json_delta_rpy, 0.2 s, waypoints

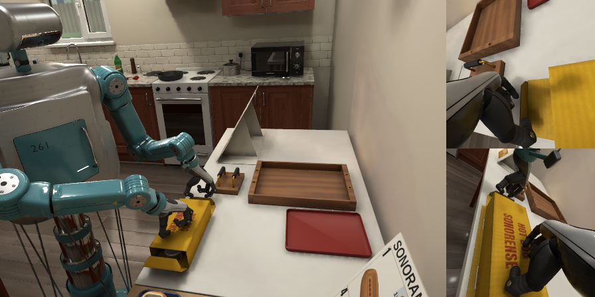R 425 171 60, 1 1 -100, 7 100 1, 29, tips 16 17 107, 16 78 107, 6 43 74. L 305 359 29, -12 -32 -94, -33 -88 34, 28, tips 16 -17 107, 16 -77 108, 6 -44 75. Base. Camera 1086 -250 670, -66 63 -41, 71 70 -7

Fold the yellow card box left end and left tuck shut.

{"right": {"position": {"x": 0.2, "y": -2.8, "z": -10.6}, "rotation": {"roll": -0.6, "pitch": -0.2, "yaw": 0.3}, "grip": 0.35, "thumb": {"thumb_x": -0.6, "thumb_y": -3.0, "thumb_z": 0.0}, "index": {"index_x": -0.9, "index_y": 5.4, "index_z": 2.6}, "middle": {"middle_x": 0.0, "middle_y": 0.0, "middle_z": 0.2}}, "left": {"position": {"x": 6.3, "y": -0.4, "z": -19.7}, "rotation": {"roll": 10.1, "pitch": -3.6, "yaw": 5.0}, "thumb": {"thumb_x": 0.9, "thumb_y": -0.3, "thumb_z": 0.0}, "index": {"index_x": 0.0, "index_y": 0.1, "index_z": 0.0}, "middle": {"middle_x": -0.1, "middle_y": 0.5, "middle_z": 0.1}}, "base": {"forward": 0.1, "left": -0.2, "turn_left": 0.0}}
